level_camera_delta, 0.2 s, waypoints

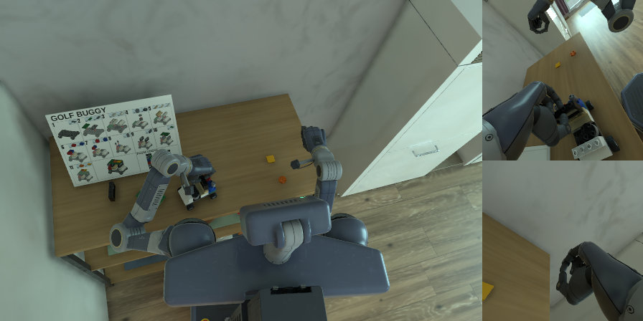R 337 1117 706, -3 87 50, -14 -50 86, 0, tips 17 40 106, 20 51 107, 7 44 67, -10 42 60, -22 40 55. L -42 1158 534, 0 100 0, -87 0 -50, 3, tips 18 -33 106, 18 -58 108, 7 -45 63, -10 -43 56, -22 -41 51. Base. Camera 1268, 8 88 47, 100 -9 0

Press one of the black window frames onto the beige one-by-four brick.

R500500500t501501500i500498499m500500500r500500500l501500500 L500508500501501499497t501493496i502509496m500500500r500500500l500500500 B500500500
